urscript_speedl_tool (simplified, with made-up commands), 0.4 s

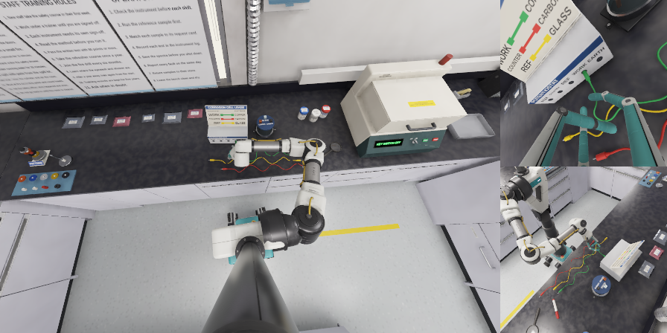R -121 1019 522, -26 76 59, 33 65 -69, 47, tips 0 54 155, 16 9 199, -15 9 200. Base. Camera 1108, 0 93 36, 100 0 0

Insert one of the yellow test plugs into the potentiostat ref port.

speedl(in_tool([-0.101, 0.000, -0.026, -0.03, -0.43, -0.54]), a=5)
rq_move(187)
set_thumb([0.000, 0.000, 0.000])
set_index([0.000, 0.000, 0.000])
set_middle([0.000, 0.000, 0.000])
set_base([0.000, 0.000, 0.000])
